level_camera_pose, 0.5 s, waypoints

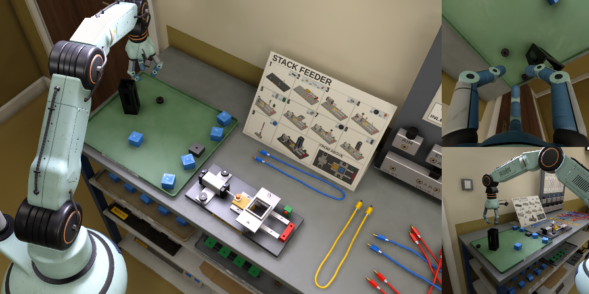R -263 1040 1101, 0 100 0, -99 0 15, 39, tips 0 -28 146, 24 14 146, -24 14 146. Base. Camera 2104, 0 80 60, 100 1 0
R434760525500600500401500515039t500500500i500500500m500500500 B500500500

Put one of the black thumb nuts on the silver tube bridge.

R442784528501600500402501520037t500501501i500500501m501499501
